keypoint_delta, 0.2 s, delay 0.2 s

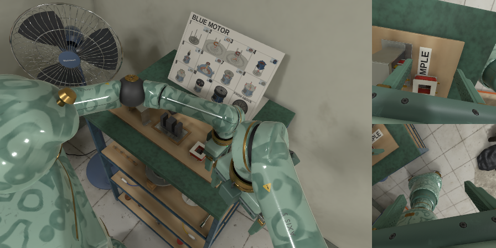R 126 529 222, 0 100 0, 57 0 -82, 110. L 140 757 473, -1 100 1, -67 0 -74, 79. Camera 823, 4 77 63, 100 -5 0

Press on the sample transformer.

R500500500 L499487500510499509491499490
